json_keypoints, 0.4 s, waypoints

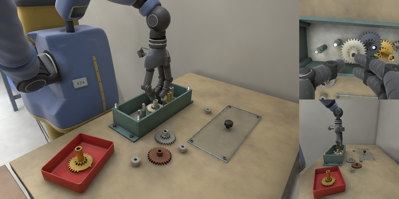R 559 30 929, 0 -1 -100, -1 100 -1, 17, tips 0 -20 176, 15 19 177, -15 19 177. Base. Camera 1000 -501 1283, -58 65 -48, 74 67 0
{"arm": {"points": [558.7, 31.4, 1048.9, 559.0, 12.1, 929.1, 558.6, 48.8, 928.8], "thumb": [0.0, -20.3, 176.0], "index": [15.2, 19.1, 177.1], "middle": [-15.2, 18.6, 177.3]}, "base": [0.0, 0.0, 0.000]}

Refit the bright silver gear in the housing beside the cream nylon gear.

{"arm": {"points": [634.3, -25.4, 1063.7, 634.3, -46.1, 943.9, 634.3, -6.7, 943.6], "thumb": [0.0, -22.1, 177.0], "index": [15.2, 19.9, 178.1], "middle": [-15.2, 20.0, 178.3]}, "base": [0.1, -0.1, 0.000]}
